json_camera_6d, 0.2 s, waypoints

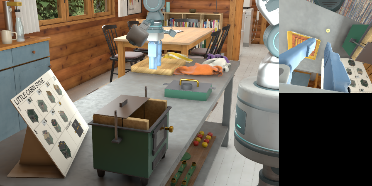R 56 -107 1390, 0 96 29, -35 27 -90, 30. Base. Camera 590, 0 -96 -29
{"arm": {"position": [0.056, -0.107, 1.390], "rotation": [0.935, 0.101, -0.339, -0.354, 0.267, -0.896], "gripper": 0.030}, "base": [0.000, 0.000, 0.000]}

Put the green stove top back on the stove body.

{"arm": {"position": [0.083, -0.126, 1.453], "rotation": [0.935, 0.099, -0.342, -0.356, 0.279, -0.892], "gripper": 0.030}, "base": [0.000, 0.000, 0.000]}
